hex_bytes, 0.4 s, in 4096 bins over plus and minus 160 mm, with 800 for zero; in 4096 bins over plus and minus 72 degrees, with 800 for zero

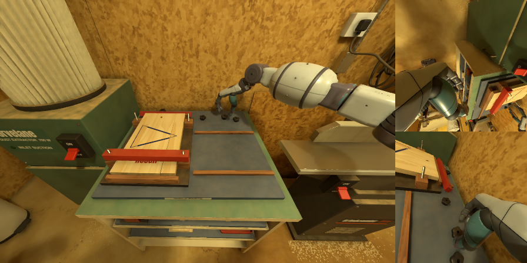R 158 397 659, 0 100 0, -75 0 66, 50, tips 21 23 154, 30 93 154, 5 93 154. L -474 343 38, 86 0 51, 0 -100 0, 45, tips 21 -25 153, 30 -90 154, 6 -90 155. Base. Head 0 40. Camera 1255, 0 64 77, 100 0 0

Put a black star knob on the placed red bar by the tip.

7FE81297D80080080094C8008008008008008008008008008008008008008008009E9800800800800800800800800800800800800800800
